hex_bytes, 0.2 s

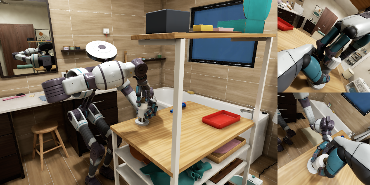R 15 385 1078, -8 98 -18, 48 19 85, 52, tips 23 21 153, 30 92 155, 6 94 155. L 19 452 1072, -57 41 -72, -78 0 62, 44, tips 24 -22 153, 30 -85 155, 6 -87 154. Camera 519, -1 28 96, 100 2 0

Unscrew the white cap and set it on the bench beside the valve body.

80B7ED7EE7FC6FB29EAF27EE8048007FE80C8058008008008007FF7FF800800800C08800800800800800800800800800
